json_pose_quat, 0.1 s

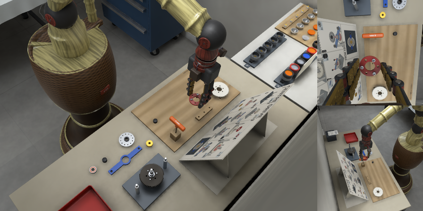R 667 44 245, 0 -2 -100, -99 15 0, 50. Base. Camera 908 -507 1039, -34 45 -83, 79 61 1
{"arm": {"position": [0.667, 0.044, 0.245], "rotation": [0.006, 0.653, -0.758, 0.005], "gripper": 0.050}, "base": [0.000, 0.000, 0.000]}

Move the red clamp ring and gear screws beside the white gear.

{"arm": {"position": [0.665, 0.099, 0.232], "rotation": [0.003, 0.653, -0.757, 0.003], "gripper": 0.040}}
